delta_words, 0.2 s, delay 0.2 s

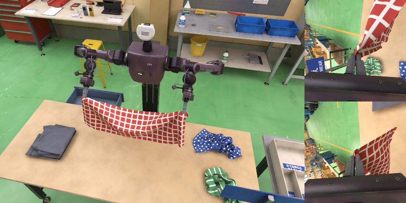R -438 958 973, -15 64 -75, 13 76 63, 2. L 209 959 842, -16 64 -75, 12 77 63, 3. Base. Camera 2217, 1 72 70, 100 -1 0

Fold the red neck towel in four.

R left 2 down 2 near 2 tipaway 0 close 2 L left 2 down 1 near 2 tipaway 0 close 3
